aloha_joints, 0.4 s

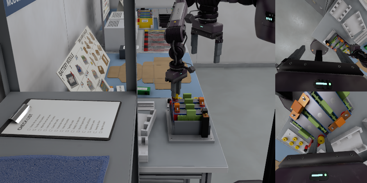R joints 80 59 -109 103 -64 -11 -154, 419 -288 150, 0 0 -100, 96 28 0, 24. L joints 122 5 -112 79 -78 34 161, 511 -6 439, 0 0 -100, 0 -100 0, 110. Torso joints 915. Base. Camera 1296 849 829, -46 -78 -42, -86 51 -2
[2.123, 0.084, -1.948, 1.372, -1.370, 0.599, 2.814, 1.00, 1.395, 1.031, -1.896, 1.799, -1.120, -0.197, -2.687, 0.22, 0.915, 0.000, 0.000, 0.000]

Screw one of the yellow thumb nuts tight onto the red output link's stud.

[2.123, 0.084, -1.948, 1.372, -1.370, 0.599, 2.813, 1.00, 1.323, 1.039, -1.801, 1.792, -1.158, -0.220, -2.049, 0.13, 0.915, 0.000, 0.000, 0.000]
